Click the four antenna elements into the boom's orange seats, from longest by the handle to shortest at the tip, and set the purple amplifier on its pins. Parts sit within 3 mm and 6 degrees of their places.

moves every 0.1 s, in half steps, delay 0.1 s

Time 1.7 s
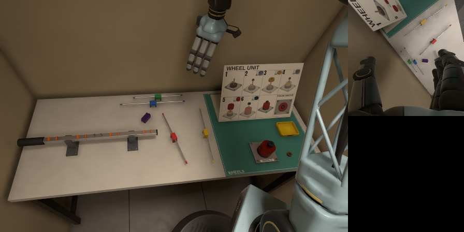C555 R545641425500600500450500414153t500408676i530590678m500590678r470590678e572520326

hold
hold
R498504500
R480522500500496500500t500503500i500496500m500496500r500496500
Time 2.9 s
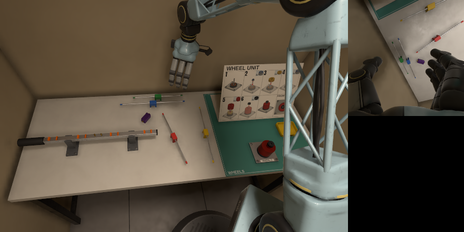C555 R522669426500600497472497404120t500425676i530568678m500568678r470568678e564533341

R432580504500478500500t500508500i500489500m500489500r500489500
R434580503500478502500t500509499i500489500m500489500r500489500
R434580503500480502500t500509499i500488500m500488500r500488500
R436580503500480502500t500510500i500488500m500488500r500488500
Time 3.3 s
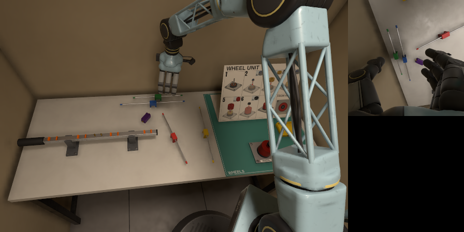C555 R508687427500600496488496401099t500433676i530555678m500555678r470555678e557545351

R434582503500478502500t500510500i500488500m500488500r500488500
R440586504500478500500t500510500i500488500m500488500r500488500
R446584503500480500500t500510500i500488500m500488500r500488500
R461572502500482502500t500510500i500488500m500488500r500488500
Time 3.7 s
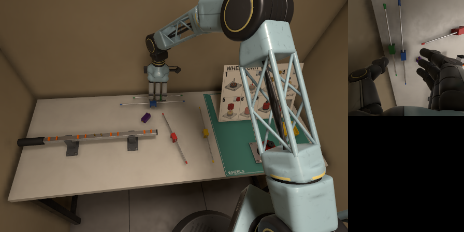C555 R495704428501600495504495400074t500444676i530541678m500541678r470541678e549559360

R477554501502488502500t500511500i500488500m500488500r500488500
R490532500502492500500t500512500i500489500m500489500r500489500
R494516499t500512500i500495500m500495500r500495500
Rt500512500i500496500m500496500r500496500
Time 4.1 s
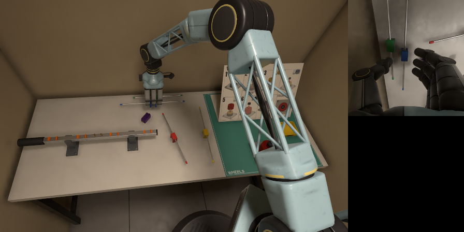C555 R490715428501600495513494401049t500456676i530527678m500527678r470527678e544569364

Rt500512500
Rt500512500
Rt500505498i500497499m500497499r500497499
Rt500501500i500499500m500499500r500499500
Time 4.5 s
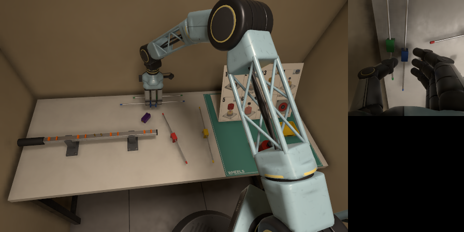C555 R490715428501600495512495401033t500469676i530525678m500525678r470525678e544570364

Rt500502500i500501500m500501500r500501500
Rt500504500i500499500m500499500r500499500
Rt500512497i500495499m500495499r500495499
R500504500t500501500i500501500m500501500r500501500
R500518502500500502500t500500501i500502500m500502500r500502500
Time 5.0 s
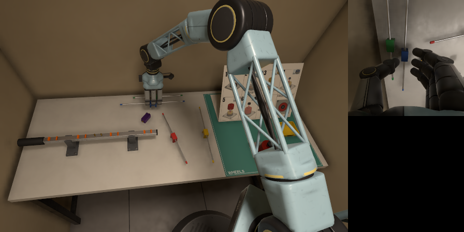C555 R490715428501600495512495401027t500473675i530523678m500523678r470523678e544569364

R501534504
R503538505t500498501
R502532502
R500518500
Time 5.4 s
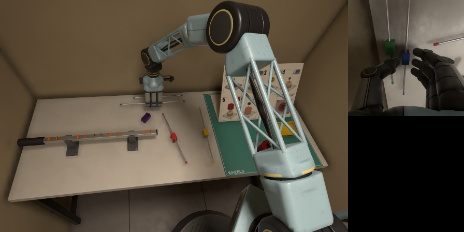C555 R490721429500600494512494401029t500473676i530525678m500525678r470525678e544574366

hold
hold
R500500498t500502500i500499500m500499500r500499500
Rt500505500i500496500m500496500r500496500
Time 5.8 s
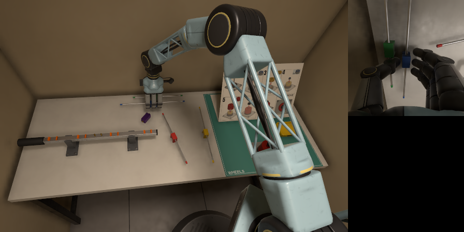C555 R490723429500600495512495401029t500473676i530525678m500525678r470525678e543575367

R500500500
Rt500505500i500496500m500496500r500496500
Ri500496500m500496500r500496500
Rt500505499i500498500m500498500r500498500
